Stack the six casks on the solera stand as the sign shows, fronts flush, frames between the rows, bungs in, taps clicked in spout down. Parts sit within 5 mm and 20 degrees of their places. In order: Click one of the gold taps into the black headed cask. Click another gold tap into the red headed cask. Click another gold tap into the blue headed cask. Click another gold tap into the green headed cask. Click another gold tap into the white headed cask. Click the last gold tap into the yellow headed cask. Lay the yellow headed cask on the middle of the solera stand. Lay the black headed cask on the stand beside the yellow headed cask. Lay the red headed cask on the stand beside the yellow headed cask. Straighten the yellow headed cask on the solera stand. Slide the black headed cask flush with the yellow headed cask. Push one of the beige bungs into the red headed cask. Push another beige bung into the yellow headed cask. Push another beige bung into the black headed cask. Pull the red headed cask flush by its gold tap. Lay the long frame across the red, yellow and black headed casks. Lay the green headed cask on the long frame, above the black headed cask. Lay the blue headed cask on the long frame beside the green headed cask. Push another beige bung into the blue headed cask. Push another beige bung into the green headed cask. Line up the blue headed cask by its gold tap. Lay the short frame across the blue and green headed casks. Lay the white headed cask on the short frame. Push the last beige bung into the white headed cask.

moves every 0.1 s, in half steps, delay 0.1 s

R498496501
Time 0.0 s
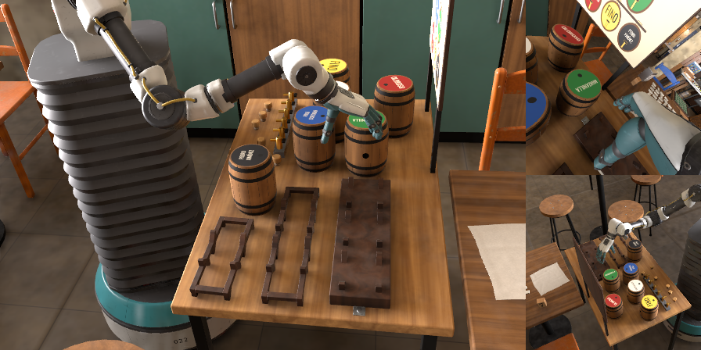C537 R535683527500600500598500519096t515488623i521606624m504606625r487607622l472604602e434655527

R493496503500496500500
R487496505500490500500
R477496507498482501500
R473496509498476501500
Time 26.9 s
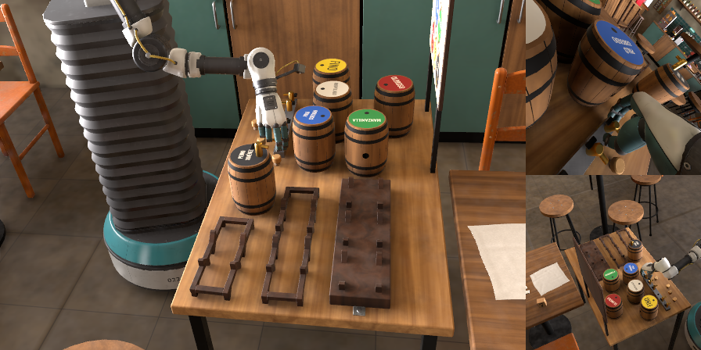C537 R493719577500600500517500401027t515526624i524568625m506567625r490540566l479539559e409663618

Rt500505500i500497500m500495500
hold
Ri500496500m500495500
Rt500504500i500496500m500495500
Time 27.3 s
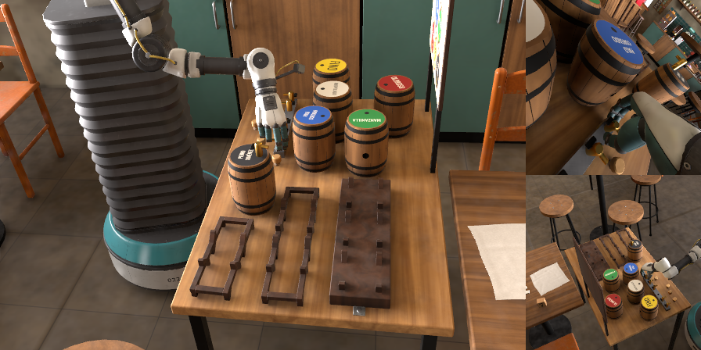C537 R492719577500600500517500401020t515530624i524566625m506563625r490540566l479539559e409663618

Rm500495500
Rt500504500i500496500m500495500
Rt500499500i500496500m500495500
Ri500496500m500500499
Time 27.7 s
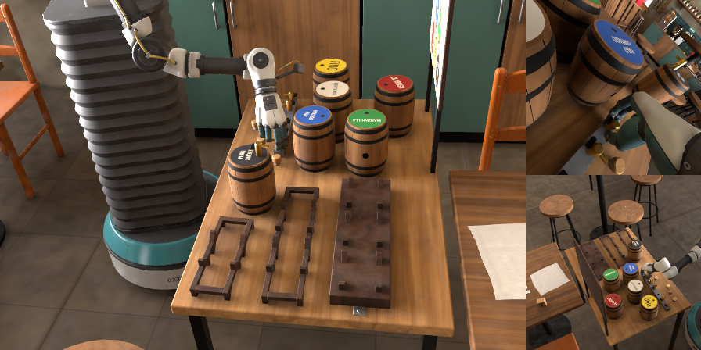C537 R492719577500600500517500401013t515532625i524562625m506559626r490540566l479539559e409663618

Rt500505499i500500499m500498499
Rt501513497i499498499m500496498r500500498l500500499
Rt502518495i499495498m499492497r500500497l501500497
Ri499493498m499491496
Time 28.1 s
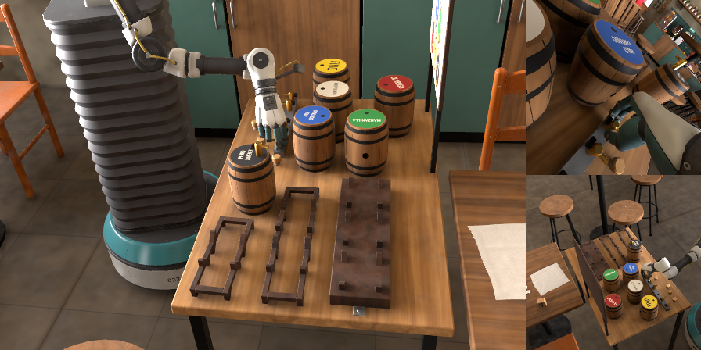C537 R492719577500600500517500401011t515534624i523560625m507558625r490540565l479539559e409663618

Rt501516495i499492498m499490496r500500497
Rt501511497i499495499m500494498r500500497l501500498
Rl500500498
Rr500500497l500500498
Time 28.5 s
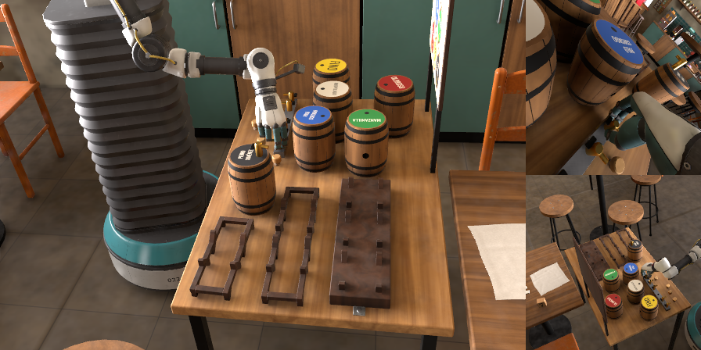C537 R492719577500600500517500401009t515534624i523559625m506557625r490540561l479539555e409663618

Rm500494497l500500498
R499492503r500501497l500501498
R499474503
R500450504
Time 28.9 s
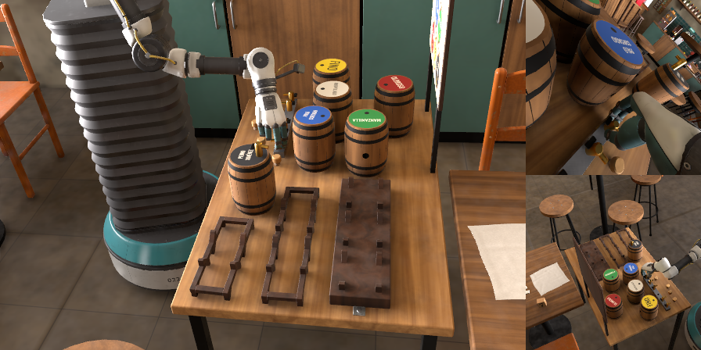C537 R492718577500600500517500401010t515533625i523559625m506557625r491541558l479540553e408663618

R498432512498500501500r499501498l500501499
R497424523498498501500
R504416535498498501500t500513496i499495498l500501499
R519406540497496499500t501515495i499494498m500493497r500502499l500501499
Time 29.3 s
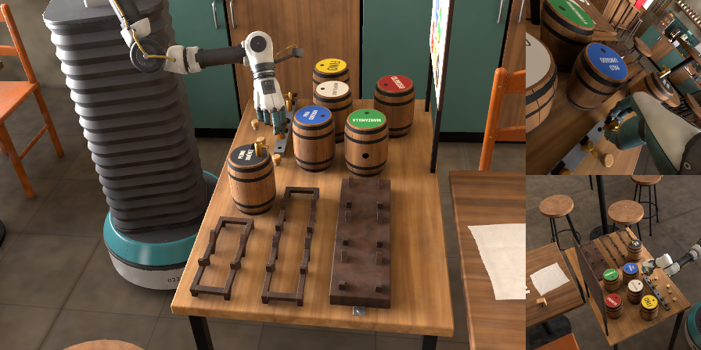C537 R492704580500600499518499402009t515534624i523559625m506557625r490542556l478541552e408663618

R541404535498494501500t501516494i499493497m500492496
R557410528500492500500
R570416523501492502500m499492496
R577422518500492500500
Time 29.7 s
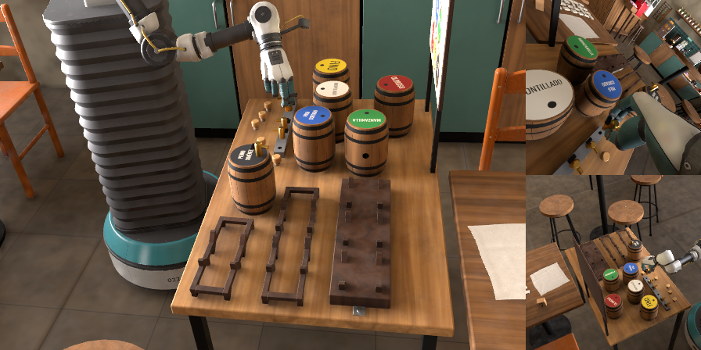C537 R500689585501600498522498402009t515534624i524559625m507557625r490543556l478542551e415661621

R585428517500490500500
R585438517500490500500t500513496i499494498m500493497
R576452516500492500500t500510497i499495499m500495498
R557468513500494500500
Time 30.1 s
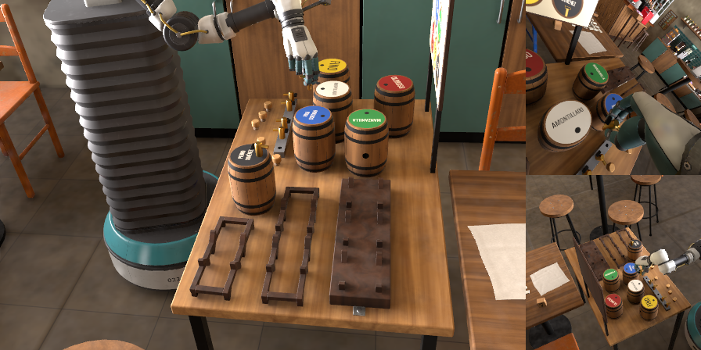C537 R517677588500600499528499404009t515534624i524559625m506557625r490543556l478542551e431652626

R534482510
Rm500494497
hold
hold
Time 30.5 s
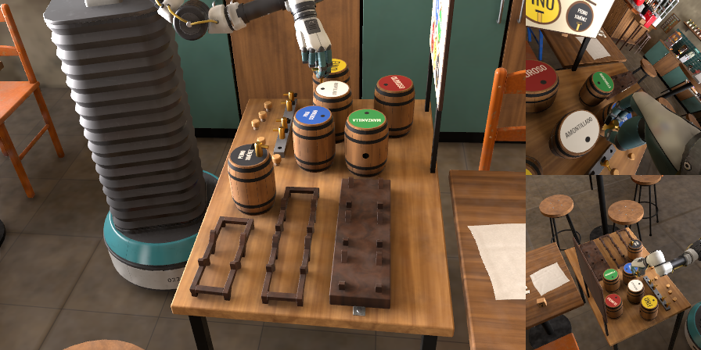C537 R523674590500600499530499404009t515534624i524560625m506557625r490543556l478542551e439646629

hold
hold
B502500500
B509500500
B520501499
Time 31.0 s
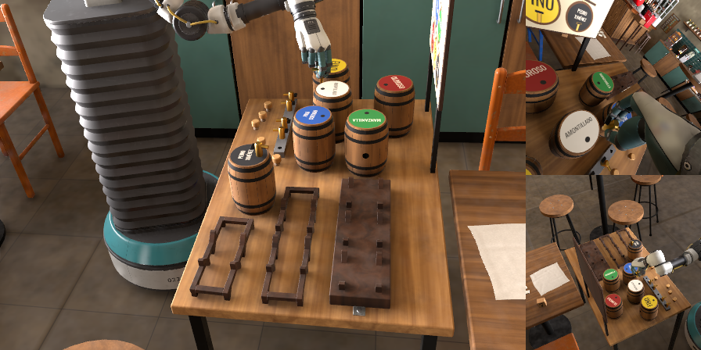C537 R523674590500600499530499404009t515534624i524559625m507557625r490543556l478542551e439646629

B530501498
B536501498
R508502503 B540501499
B542501499
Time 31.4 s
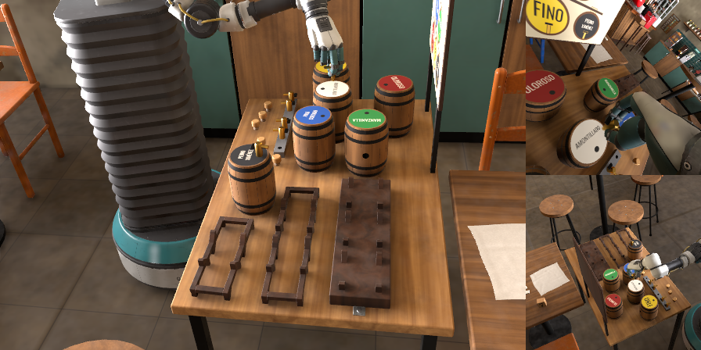C537 R533674591500600499529499404009t515534624i524559625m507557625r490543556l478542551e449646630

B540501498
B535501498
B528501498
B518501499
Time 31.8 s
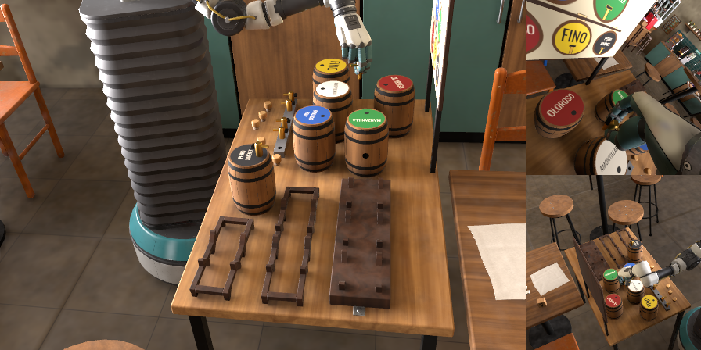C537 R552675592500600499529499404009t515534624i524559625m507557625r490543556l478542551e468647632

hold
hold
hold
hold
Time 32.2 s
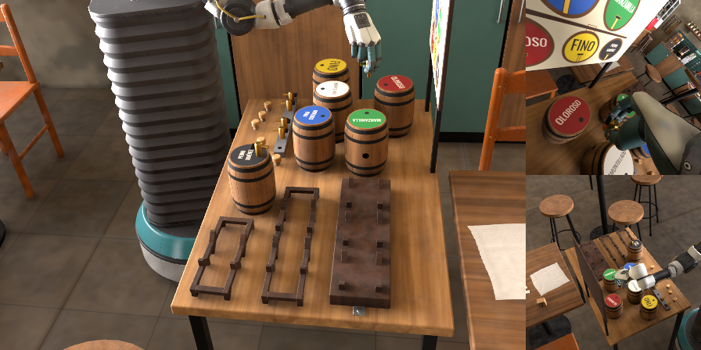C537 R554674592500600499529499404009t515534624i524559625m507557625r490543556l478542551e469647632

hold
hold
hold
hold
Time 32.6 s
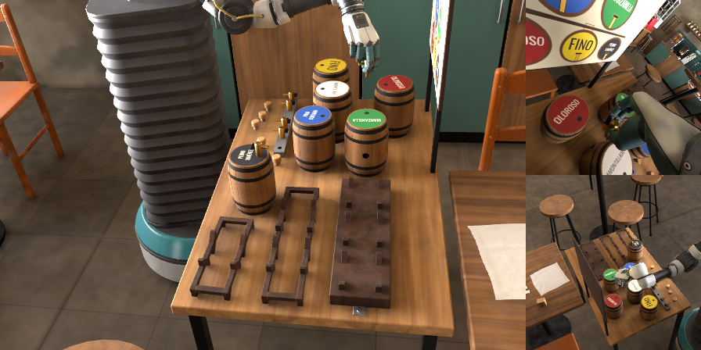C537 R554674592500600499529499404009t515534624i524559625m507557625r490543556l478542551e470646632

hold
hold
hold
R527490508500496500500
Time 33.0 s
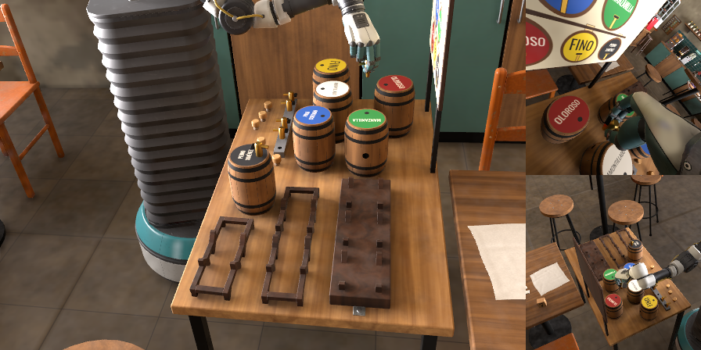C537 R554674592500600499529499404009t515534624i524559625m507557625r490543556l478542551e470647632

R556486515502494499500
R567484520502492499500i499494498
R555494518502492499500t501513496m499493496
R532514510t501514495i498493497m499492496
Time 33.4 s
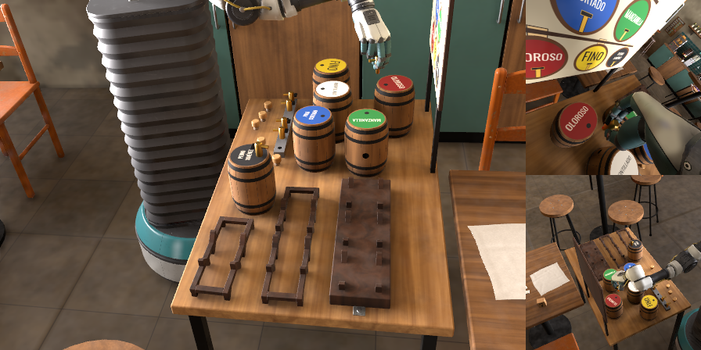C537 R564673595500600500532500405009t515534624i524559625m507557625r490543556l478542551e478637636

R510530504t501515495
R498528501
Rt500510497i499495498m500494497
hold
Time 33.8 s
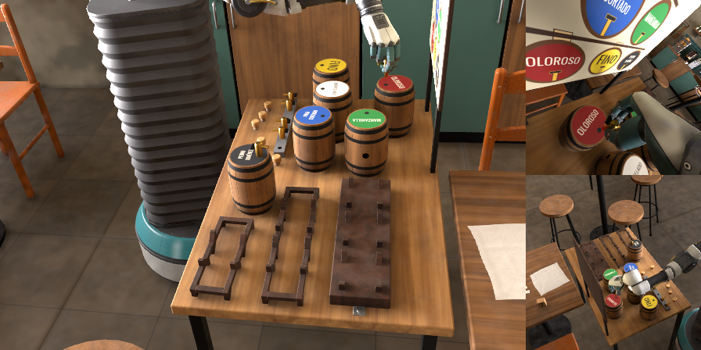C537 R567678595500600500534500406009t515534624i523559625m506556625r490543556l478542551e479636636

hold
hold
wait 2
R495494504
hold
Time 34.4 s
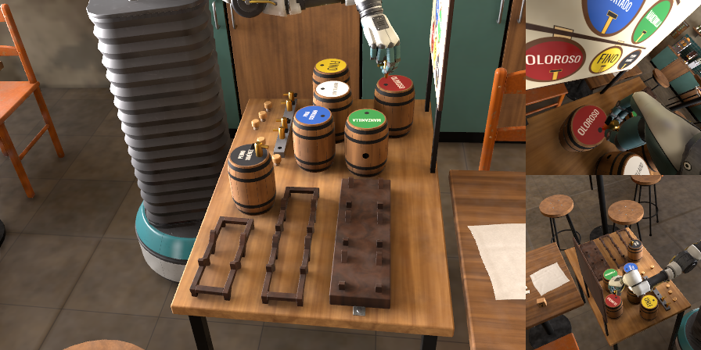C537 R567678595500600500534500406009t515534624i523559624m506556625r490543556l478542551e479637636

hold
R498496501
hold
R498498501
R499508503501498502500
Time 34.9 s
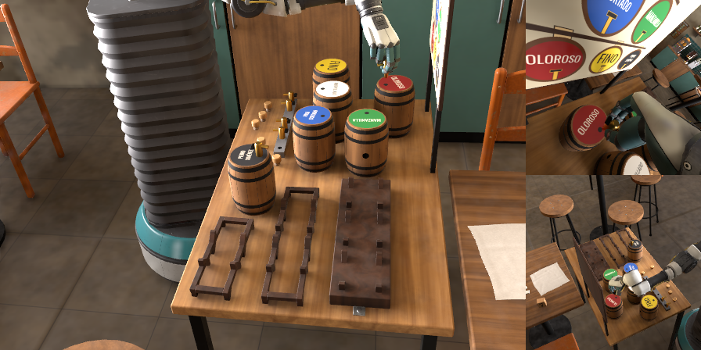C537 R567678595500600500534500406009t515534624i523559624m506556625r490543556l478542551e479637636

R501516502502498504500
R501518502502498504500
R498512501
R496506502
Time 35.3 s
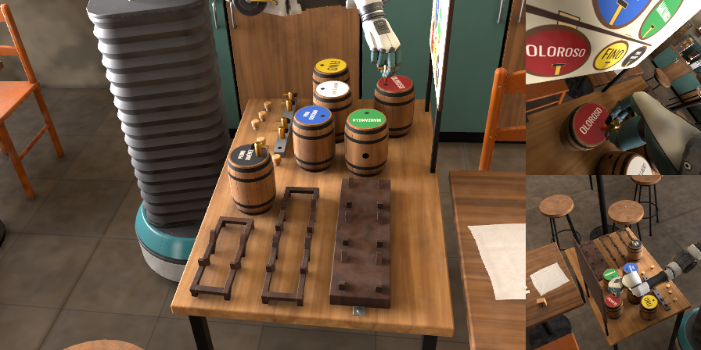C537 R567681595498600501535502406009t515534624i523559624m506556625r490543556l478542551e480635636

R496504500
R495504498
R494504496
R496504500
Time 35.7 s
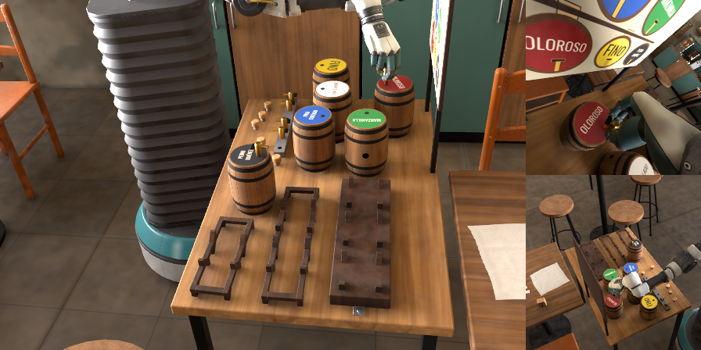C537 R567683595498600501535502406009t515534624i523559624m506556625r490543556l478542551e479636636

R498502501
hold
R498498501
hold
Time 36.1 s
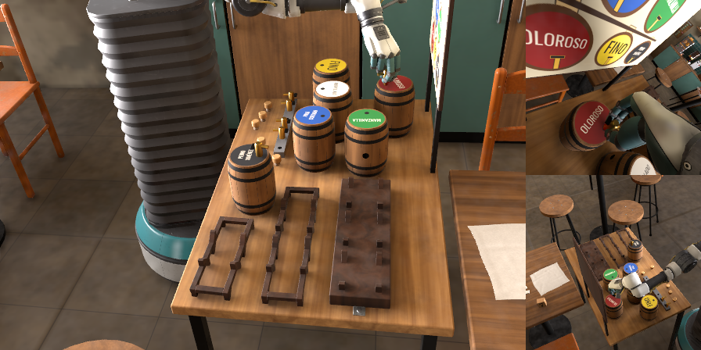C537 R567684595498600501535502406009t515534624i523559624m506556625r490543556l478542551e480636636

R496496502
hold
hold
R496502502
R497508503t499508498i500497499m500496498
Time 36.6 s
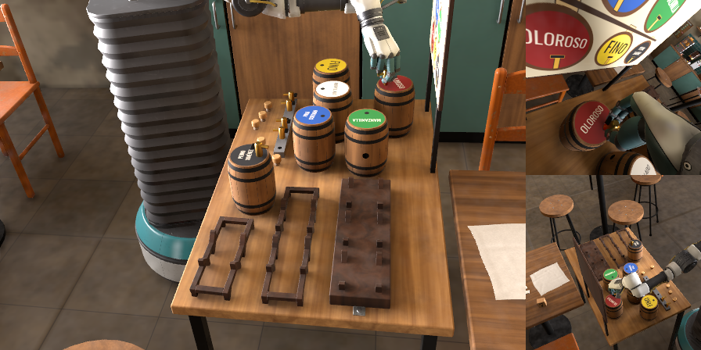C537 R567684595498600501535502406009t515534624i523559624m506556625r490543556l478542551e479636636

R497508503t500503500i500499500m500499500
Rt500499500i500501500m500501500
Rt500497500i500503500m500503500
Rt500495500i500505500m500505500
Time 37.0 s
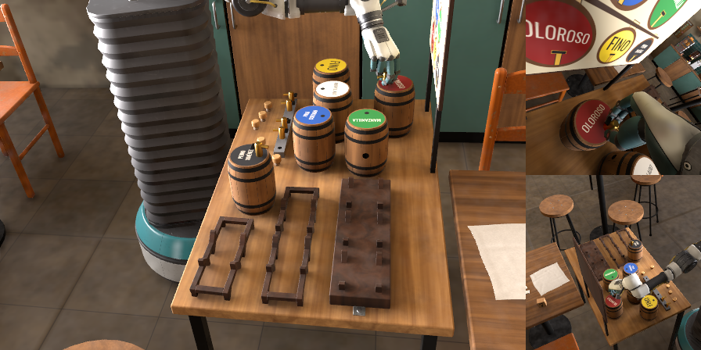C537 R567686595498600501535502406011t515533625i524560625m506557625r490543556l478542551e479636636

Rt500495499i500507500m500509500r500498503l500498504
R498496501t500497500i500504501m500507501r500499503l500499503
Ri500501501m500504500r500498506l501498506
R498494501t500494500i500504500m500506500r500499503l501500503
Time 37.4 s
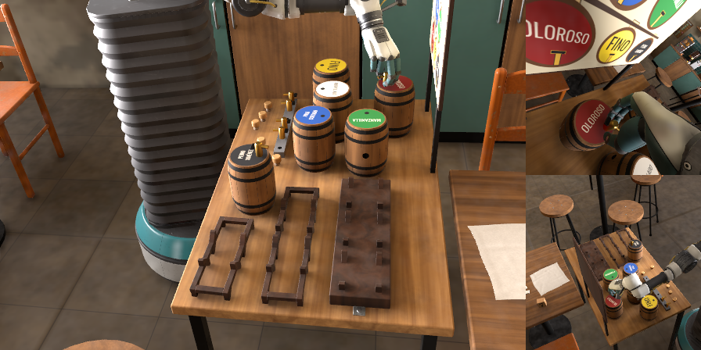C537 R567686595498600501535502406023t515528624i524567625m506565625r490542558l478540553e479636636

R496480502l500500503
R498466501i500504500r500500502l500500502
R498450501m500502500
R499446498r500500502
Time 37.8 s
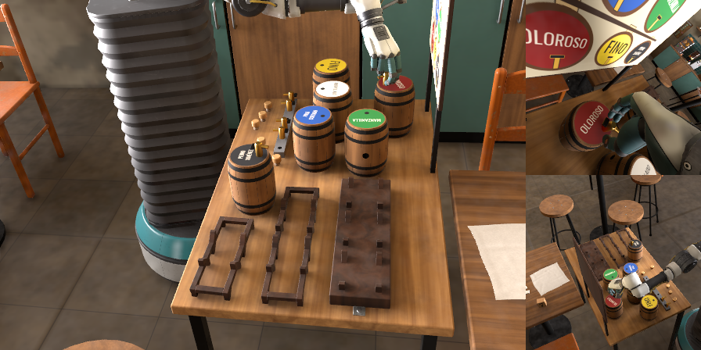C537 R567684595498600501535501406033t515523624i524570625m506571625r490541562l478540557e479636636

R505458485r500500502l501500501
R510478472r500500502
R509498470r500500502
R505506481l500499501
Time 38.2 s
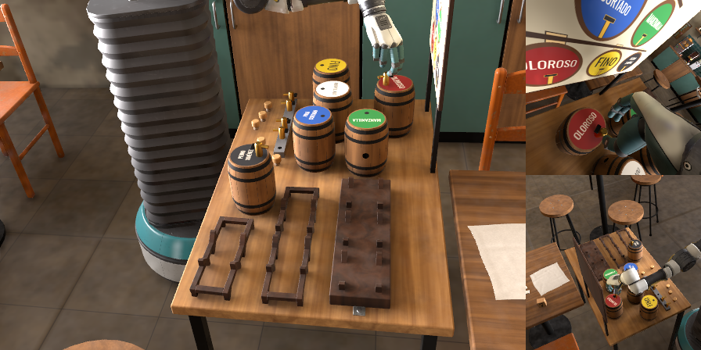C537 R568677591498600501535502406034t515522624i524571625m506571625r490541565l479540559e482631634

R501512493r500499501
R498510501
R497516503
R495524504
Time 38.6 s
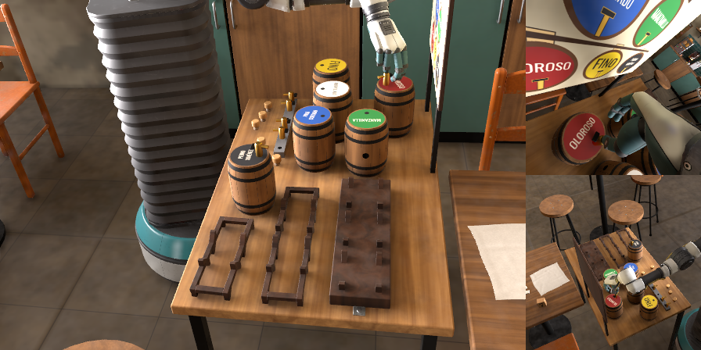C537 R569679589498600501535502406035t515522624i524571625m506571625r490540566l479539560e483630634

R494534502t501501501
R494540500
R494542500
R492542501
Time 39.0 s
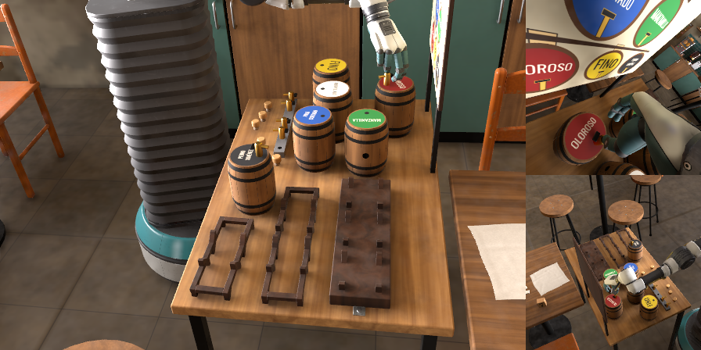C537 R570679589500600502535502406034t515522624i524571625m506571625r490540566l479539560e484628634

hold
hold
hold
R490516502t502501501
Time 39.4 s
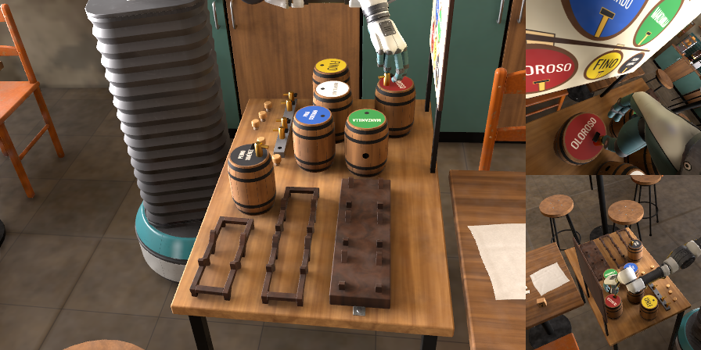C537 R570679589500600503535503406035t514522624i524571625m506571625r490540566l479539560e484627633

R490492502t501504501i500497500m500496500
R492472501t500504500m500497500
R488456503t500511498i499493499m500494499r500500498l501501498
R466460506496506500500t500501500i500499500m500499500r500501500l500501500
